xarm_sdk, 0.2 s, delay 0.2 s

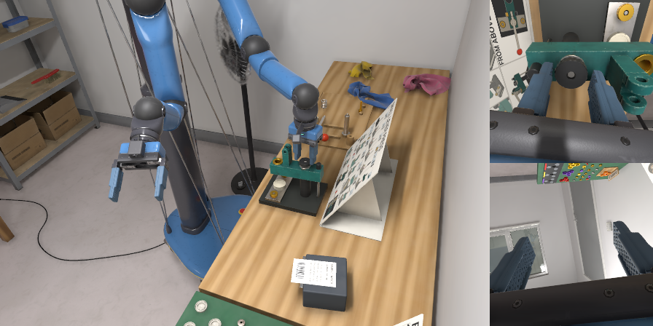R 279 -656 1168, 31 -85 -42, 94 34 0, 94. L 519 -162 961, 0 1 -100, -98 18 1, 44. Base. Camera 802 -1102 1717, -37 70 -61, 91 40 -10
right.set_servo_cartesian([279.3, -655.9, 1167.9, 179.7, 65.0, 109.7])
right.set_gripper_position(850)
left.set_servo_cartesian([519.4, -161.8, 960.9, 179.7, 0.4, -100.3])
left.set_gripper_position(399)
base.move(0.0, 0.0, 0.0)

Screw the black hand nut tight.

right.set_servo_cartesian([279.4, -655.9, 1167.8, 179.8, 65.0, 109.8])
left.set_servo_cartesian([519.1, -161.5, 956.2, 180.0, 0.1, -56.2])
